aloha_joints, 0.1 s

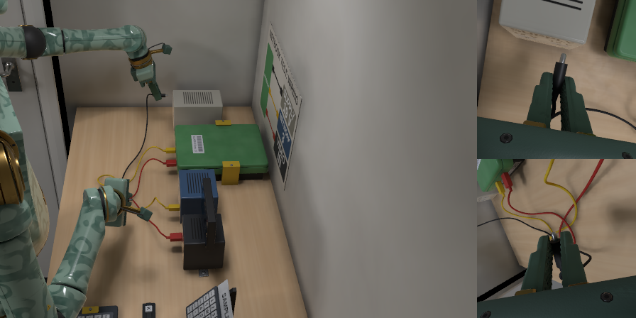R joints 4 21 -46 122 32 -65 103, 344 12 112, 48 60 -64, -33 -56 -76, 11. L joints 53 45 -47 62 89 -79 7, 591 408 128, 32 -13 -94, -37 -93 1, 11. Torso joints 414. Base. Camera 52 -929 1064, 42 65 -64, 87 -49 8
[0.929, 0.784, -0.828, 1.079, 1.549, -1.375, 0.117, 0.10, 0.066, 0.365, -0.803, 2.123, 0.562, -1.140, 1.803, 0.10, 0.414, 0.000, 0.000, 0.000]

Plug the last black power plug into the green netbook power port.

[0.926, 0.776, -0.827, 1.062, 1.543, -1.363, 0.103, 0.00, 0.064, 0.366, -0.803, 2.122, 0.560, -1.131, 1.800, 0.00, 0.414, 0.000, 0.000, 0.000]
